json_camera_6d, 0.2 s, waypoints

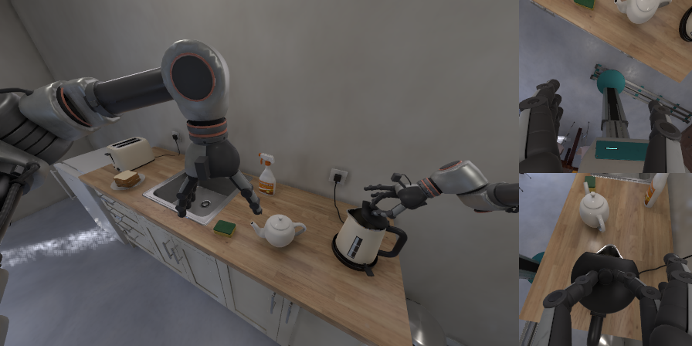R 420 128 628, -60 51 61, 27 -59 76, 17, tips 0 -19 144, 23 88 140, 0 16 147, -23 88 140. L -80 67 358, 0 84 54, 99 5 -8, 126, tips 0 76 145, 23 -74 147, 0 -74 147, -23 -74 147. Camera 1623, 0 -84 -54
{"right": {"position": [0.420, 0.128, 0.628], "rotation": [-0.751, -0.622, -0.222, 0.267, -0.593, 0.760], "gripper": 0.017, "thumb": [0.000, -0.019, 0.144], "index": [0.023, 0.088, 0.140], "middle": [0.000, 0.016, 0.147], "ring": [-0.023, 0.088, 0.140]}, "left": {"position": [-0.080, 0.067, 0.358], "rotation": [0.100, -0.541, 0.835, 0.995, 0.054, -0.084], "gripper": 0.126, "thumb": [0.000, 0.076, 0.145], "index": [0.023, -0.074, 0.147], "middle": [0.000, -0.074, 0.147], "ring": [-0.023, -0.074, 0.147]}}

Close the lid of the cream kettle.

{"right": {"position": [0.415, 0.136, 0.637], "rotation": [-0.785, -0.595, -0.173, 0.255, -0.565, 0.785], "gripper": 0.002, "thumb": [0.000, -0.016, 0.143], "index": [0.023, 0.087, 0.140], "middle": [0.000, 0.010, 0.144], "ring": [-0.023, 0.087, 0.140]}, "left": {"position": [-0.079, 0.067, 0.358], "rotation": [0.100, -0.541, 0.835, 0.995, 0.054, -0.085], "gripper": 0.126, "thumb": [0.000, 0.076, 0.145], "index": [0.023, -0.074, 0.147], "middle": [0.000, -0.074, 0.147], "ring": [-0.023, -0.074, 0.147]}}
